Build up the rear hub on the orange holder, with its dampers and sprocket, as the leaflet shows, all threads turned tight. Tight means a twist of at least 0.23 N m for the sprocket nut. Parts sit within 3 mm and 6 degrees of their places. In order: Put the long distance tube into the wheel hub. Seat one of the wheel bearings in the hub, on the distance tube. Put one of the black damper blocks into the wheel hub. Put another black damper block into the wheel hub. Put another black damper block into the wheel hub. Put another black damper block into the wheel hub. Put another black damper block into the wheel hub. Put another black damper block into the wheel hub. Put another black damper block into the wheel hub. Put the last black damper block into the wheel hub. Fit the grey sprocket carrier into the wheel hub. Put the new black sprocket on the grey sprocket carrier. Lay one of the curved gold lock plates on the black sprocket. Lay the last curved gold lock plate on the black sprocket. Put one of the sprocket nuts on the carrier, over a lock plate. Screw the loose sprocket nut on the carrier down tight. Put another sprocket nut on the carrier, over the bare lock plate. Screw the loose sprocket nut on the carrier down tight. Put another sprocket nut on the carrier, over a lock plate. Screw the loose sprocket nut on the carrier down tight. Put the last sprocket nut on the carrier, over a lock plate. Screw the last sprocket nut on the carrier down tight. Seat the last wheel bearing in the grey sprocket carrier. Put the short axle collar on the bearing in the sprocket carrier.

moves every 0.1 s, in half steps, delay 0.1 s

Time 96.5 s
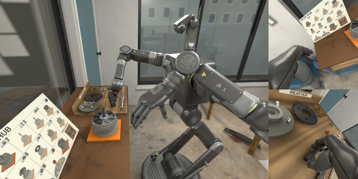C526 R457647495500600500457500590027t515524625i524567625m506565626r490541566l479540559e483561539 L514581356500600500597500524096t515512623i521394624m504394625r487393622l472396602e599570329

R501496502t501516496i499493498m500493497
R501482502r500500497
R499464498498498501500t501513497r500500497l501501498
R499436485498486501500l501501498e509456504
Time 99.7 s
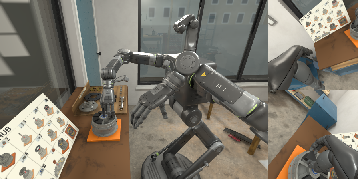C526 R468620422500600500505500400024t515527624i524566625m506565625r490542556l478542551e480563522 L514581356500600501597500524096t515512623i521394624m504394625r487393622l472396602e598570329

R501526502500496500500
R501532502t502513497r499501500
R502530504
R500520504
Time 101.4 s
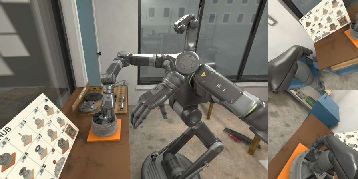C526 R468627422500600500507500400037t516521624i524573625m506573625r490541559l478541553e480567522 L514581356500600500597500524096t515512623i521394624m504394625r487393622l472396602e598570329

Rl500499503
Rr500500504l500500503
Rl500500502
Rt499500500r500500502
hold
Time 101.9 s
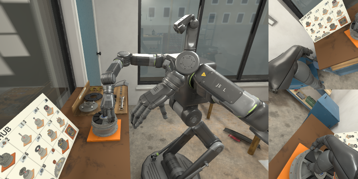C526 R468627422500600500507500400038t515520624i524573625m506573625r490540565l478540558e480567522 L514581356500600500597500524096t515512623i521394624m504394625r487393622l472396602e598570329

Rr500500501l501500501
R501496502t500497500i500503500m500503500
R501482502
R502462504m500503500l500499501
R499428507
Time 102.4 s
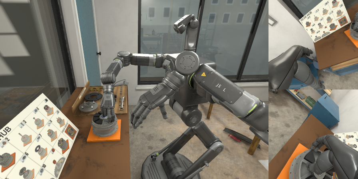C526 R468624422500600500507500400043t515518624i524576625m506576625r490540566l479539559e480566522 L514581356500600500597500524096t515512623i521394624m504394625r487393622l472396602e598570329

R496404518500502500500e505448515
R481408547500516500500e512444546
R469434581500534500500e517450574
R459466601500562500500e526450592
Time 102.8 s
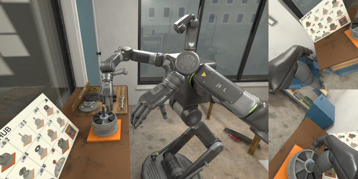C526 R464608431499600500496500400044t515518624i524576625m506577625r490540566l478539560e482556530 L514581356500600501597500524096t515512623i521394624m504394625r487393622l472396602e599569329

R459488606499582498500e534442586
R466504602499594498500e538444575
R476512599500596500500
R489522598500598500500
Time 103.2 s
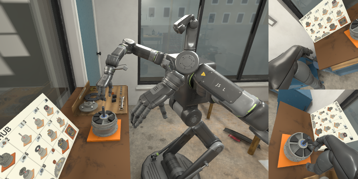C526 R457608451500600500440500420044t515518624i524576625m506577625r490540566l478539560e489546546 L514580356500600500597500524096t515512623i521394624m504394625r487393622l472396602e598570329

R494530599500600500500
R497534600500600500500e513494522
R498536599502598499500e506498513
R501538600502598499500e501502502
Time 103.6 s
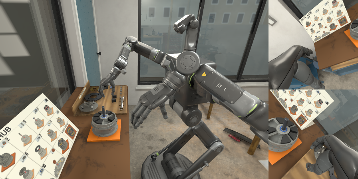C526 R456614471500600499403500476044t515518624i524576625m506577625r490540566l478539560e492544553 L514581356500600501597500524096t515512623i521394624m504394625r487393622l472396602e598570329

R502538597502596499500e496508497
R500538598502598499500e493512495
R501538600502600499500e492516497
R501538600502598499500e492520497
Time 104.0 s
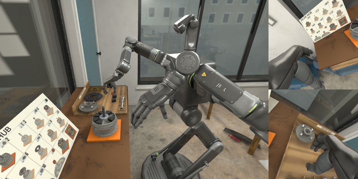C526 R456622490499600499409500542044t515518624i524576625m506577625r490540566l478539560e492546554 L514580356500600500597500524096t515512623i521394624m504394625r487393622l472396602e599570329

R501542600504596498500e492526502
R502548597504586498500e495530507
R503554590504572498500
R502552562502546499500
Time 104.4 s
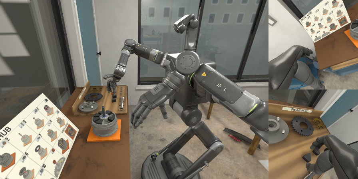C526 R456631509499600500448500585044t515518624i524576625m506577625r490540566l478539560e491552556 L514581356500600500597500524096t515512623i521394624m504394625r487393622l472396602e599570329

R501542529500522500500
R501526506
hold
hold
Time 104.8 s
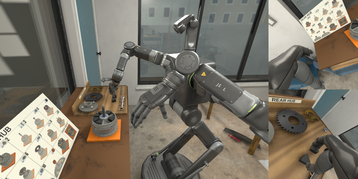C526 R456637512499600500457500590044t515518624i524576625m506577625r490540566l478539560e490556556 L514581356500600500597500524096t515512623i521394624m504394625r487393622l472396602e598570329

hold
hold
R500506500
R500518500499500498500
R500534500
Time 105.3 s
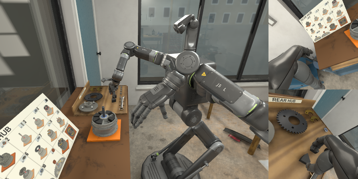C526 R456638512500600500456500590044t515518624i524576625m506577625r490540566l478539560e490557556 L514581356500600500597500524096t515512623i521394624m504394625r487393622l472396602e598570329

R501544502
R499540503
R499528503
R500514500500500500500
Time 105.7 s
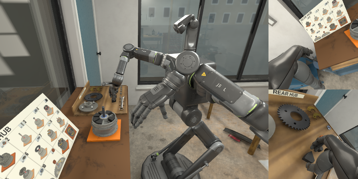C526 R456646512500600500456500590044t515518624i524576625m506577625r490540566l478539560e489561555 L514581356500600500597500524096t515512623i521394624m504394625r487393622l472396602e598570329

hold
hold
hold
Rt500506500i500495500m500495500
hold
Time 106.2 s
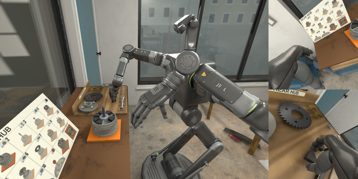C526 R456647512500600500456500590044t515518624i524576625m506576625r490540566l478539560e488561554 L514581356500600500597500524096t515512623i521394624m504394625r487393622l472396602e598570329

Rt500506500i500495500m500495500
Rt500505500i500495500m500495500
Rt500504500i500495500m500495500
Rt500504500i500495500m500495500
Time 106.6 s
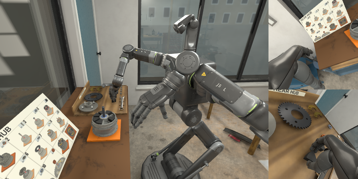C526 R456647512500600500456500590029t515525624i524569625m506569626r490540566l478539560e488561554 L514581356500600500597500524096t515512623i521394624m504394625r487393622l472396602e598570329

Rt500499500i499500500m500494500
Rt500504499i499498499m500498499
Rt501510498i499496499m500497498r500500498l501501498
Rt501512497i500495499r500500497
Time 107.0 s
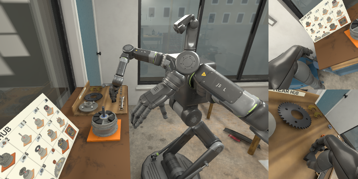C526 R456647512500600500456500590027t515525625i524567625m506566626r490540566l478539560e488561554 L514581356500600500597500524096t515512623i521394624m504394625r487393622l472396602e598570329

R501490502m500496498r500500497l501500497
R501474502i499494499m500495499r500500497l501500497
R500448491500496500500t500510498m500494498r500500497
R500422473500490500500r500500497l500500498
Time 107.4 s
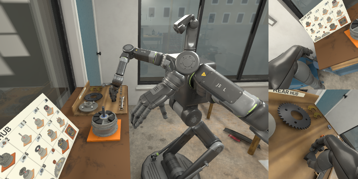C526 R456644512501600500456500590025t515528624i524567625m506567625r490540562l479539556e489559555 L514581356500600500597500524096t515512623i521394624m504394625r487393622l472396602e598570329

R500410442500472500500r500500497l500500498
R499418409500448500500t501511497l500500498
R499430386500430500500r500501497l500501498
R498436380500422500500t501512497l500501498e493458454
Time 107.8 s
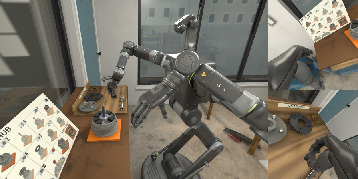C526 R456628499500600500435500576024t515528624i524566626m506566625r490540559l479540553e488551550 L514581356500600500597500524096t515512623i521394624m504394625r487393622l472396602e598570329

R498436380500416500500t501512497i499494498m500494498e496460457
R500438379500416500500t501514497i499493498m500493498r500501499l500501499e498464461
R501440381500416500500e498474465
R498438380498416501500t501514496r499501499l500501499e499476467
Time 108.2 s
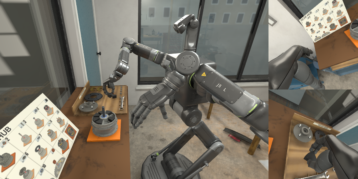C526 R456615474501600501404500529024t515528624i524566625m506566625r490541557l478541552e488544541 L514581356500600500597500524096t515512623i521394624m504394625r487393622l472396602e598570329

R500442379497416499500r499501499e496486466
R502450376497416499500e493492459
R508466373497416499500e488504450
R513480370498416501500e485514443
